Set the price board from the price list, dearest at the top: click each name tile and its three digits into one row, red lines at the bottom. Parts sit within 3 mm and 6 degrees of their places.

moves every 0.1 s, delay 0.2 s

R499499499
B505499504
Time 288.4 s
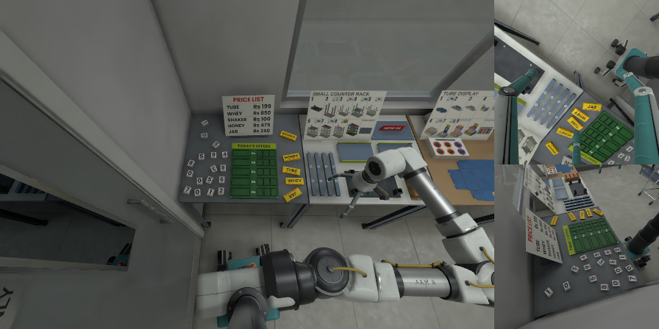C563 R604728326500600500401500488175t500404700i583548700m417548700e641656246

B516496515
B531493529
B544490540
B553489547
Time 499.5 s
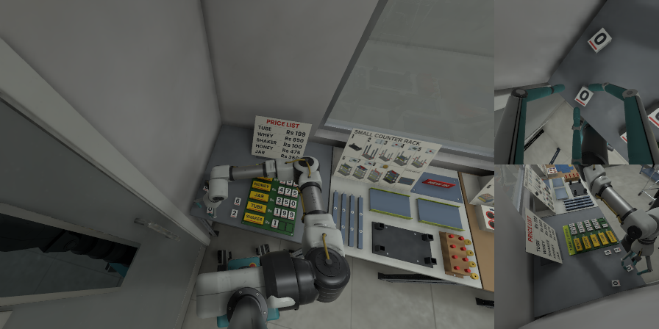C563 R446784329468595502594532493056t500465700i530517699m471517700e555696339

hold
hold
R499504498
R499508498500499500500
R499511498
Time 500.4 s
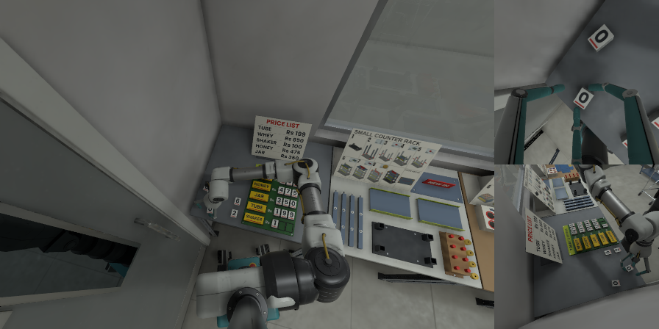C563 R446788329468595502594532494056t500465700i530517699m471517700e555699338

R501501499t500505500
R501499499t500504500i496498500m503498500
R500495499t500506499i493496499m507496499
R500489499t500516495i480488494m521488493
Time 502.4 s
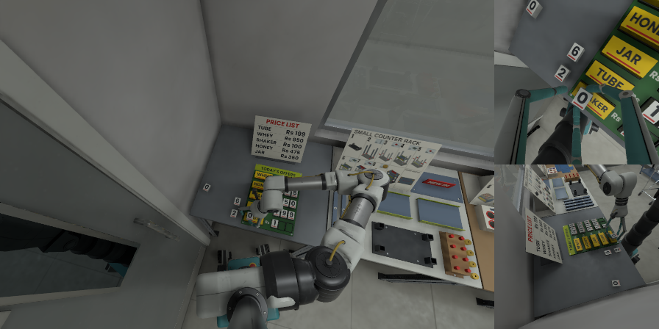C563 R505778316467594506593533483044t500472699i525515700m475514699e615682313

R568500483500503499500i496499499
R560501485500503500500
R550504487500503500500
R536507490i496499499m505499499
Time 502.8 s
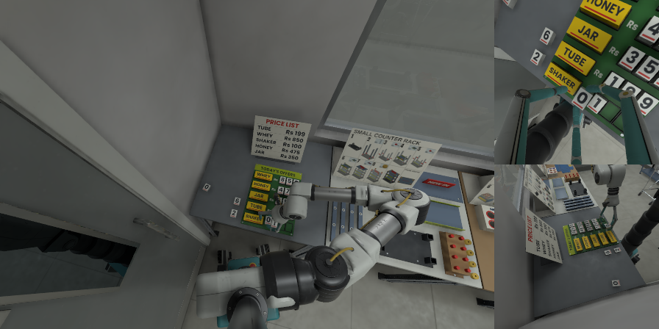C563 R527778311468594507592533480044t500472699i525514700m475514700e632673291

R523509493
R512509496
R505507498i496499499m505500499
hold
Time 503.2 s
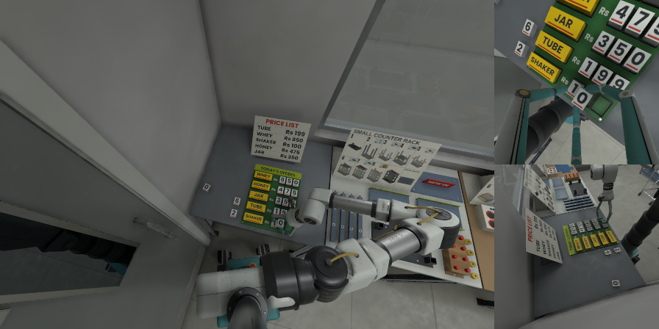C563 R538780309468594508592533478044t500472699i525514700m475514700e636670280

R499501499
Rm506499498
hold
hold
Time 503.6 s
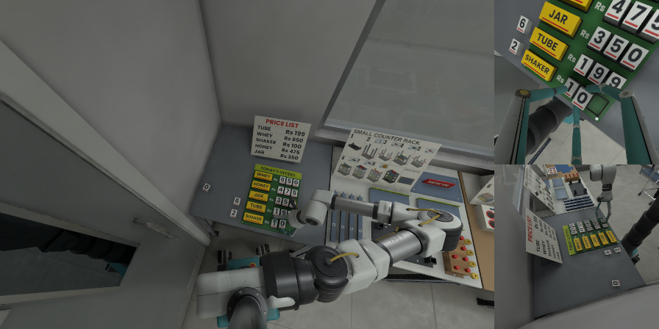C563 R539782309468594508592533478044t500472699i525514700m475514700e636670280

Ri495499498
R498501498500502500500i494499498m505500499
R498505497500503500500
R497508497500503500500i494499499m505500500
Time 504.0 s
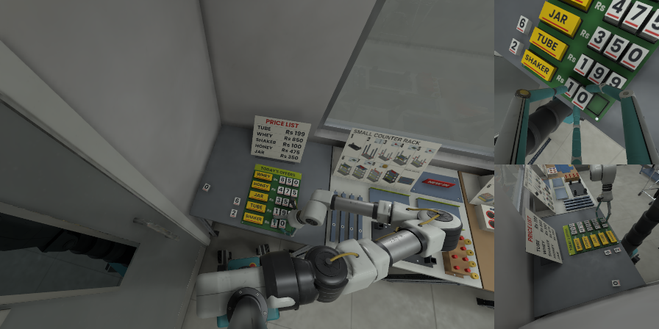C563 R539782309468594508592533478043t500472699i525514699m476514699e636670280

R498511498
R498510498t500494500i500503500m499503500
R499508499i501504500m498503499
Rt500495500i502504500m498503499
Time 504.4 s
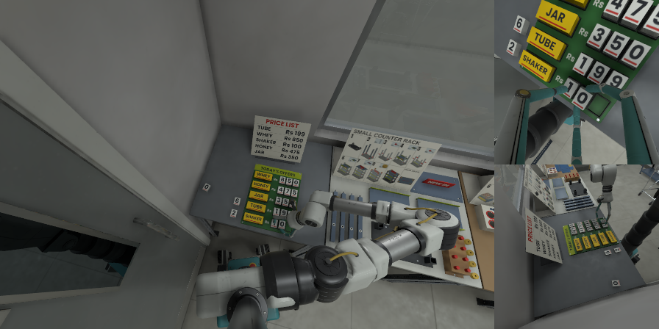C563 R539784308468594509591533475044t500472699i525514699m475515700e635671282

R499500499i502502500m497502500
R498494499499500497500i503501500m497500500
R496486499498500493500i503500500
R493483494497500489500
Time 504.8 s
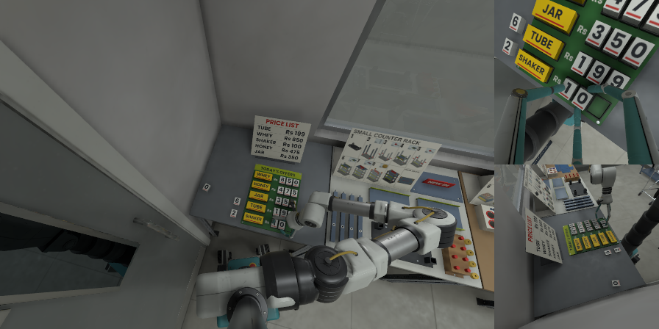C563 R539786308468594509591533475054t500466699i527518699m472518699e635672282

R489487485496500487500
R486495480496500486500
R487500482496500485500e474517546
R490506487497500487500
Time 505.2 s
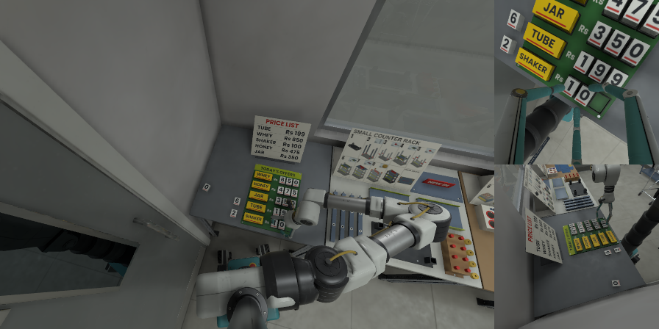C563 R537782306478598505594522474056t500466699i529518699m471517699e631675291

R494512493
R497517496
R499521497i500499501
R499522497i500500503
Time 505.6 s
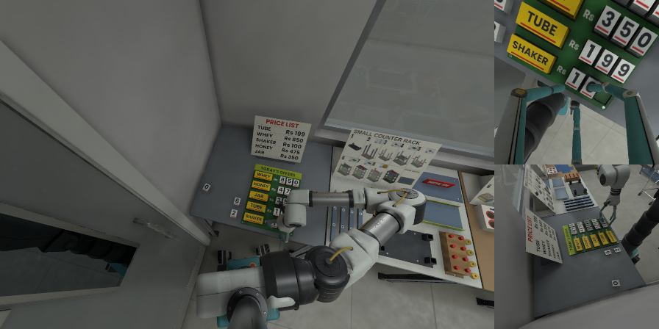C563 R536784302491600502596509474056t500466699i530517698m471517699e624680302

R499520497i501500505
Ri501501507
Ri502502509
Ri503503510
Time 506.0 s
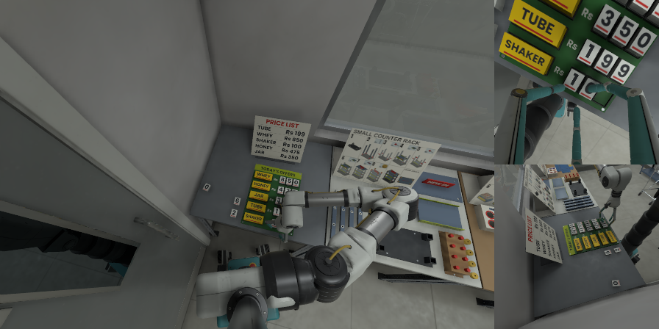C563 R537786303494600505596507474054t500465699i528516693m471517699e623681305

R498516496496500503500i503503511
Ri504503512
Ri503503511
Ri502503510
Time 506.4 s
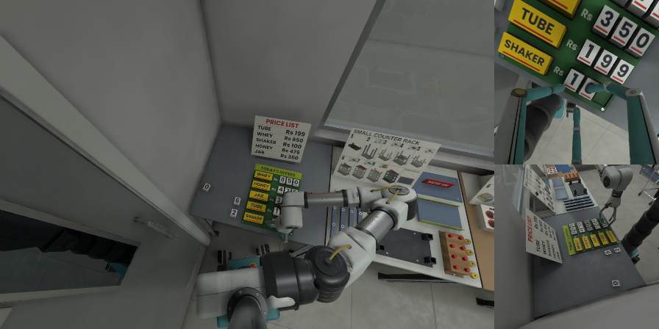C563 R537786304495600506596507474054t500465699i528515694m471517699e623682305

R498513496
R498504496i502503509
R495495498495500505500
R490488502496500506500
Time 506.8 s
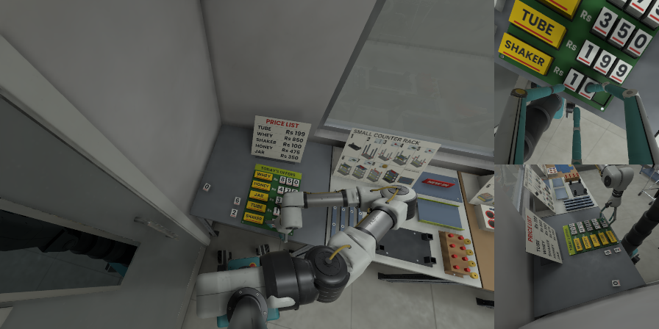C563 R537785304495600507596506474054t500465699i528515698m471517699e623681305

R480485509497501507500
R467485519499502509500e494494511
R455488527501502510500i500499496
R446492532502503511500i500499495
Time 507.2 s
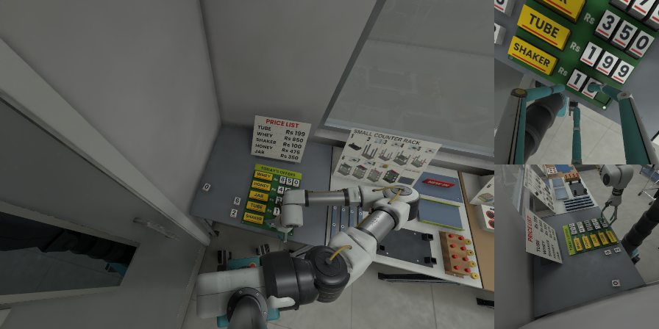C563 R533782304491599504596510473056t500465699i530518705m471517699e622680305

R441496535503503511500
R439497537503503511500i501500498
R438498537504503511500
R438498538504504511500e467512526
